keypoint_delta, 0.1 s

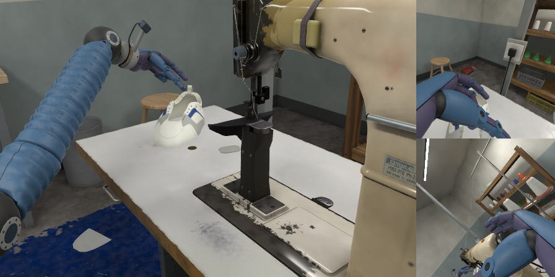R 245 -45 121, -62 -12 78, 79 -6 62, 116, tips 15 -27 139, 23 111 142, 6 111 142, -11 111 137. L -81 255 985, 77 64 2, 0 3 -100, 48, tips 15 5 144, 15 -82 142, 7 -34 81, -9 -31 70. Camera 1176, -2 40 92, 100 4 0

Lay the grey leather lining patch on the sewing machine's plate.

R500500500 L521513497484504481503505460t500493499i500505500m500500500r500500500
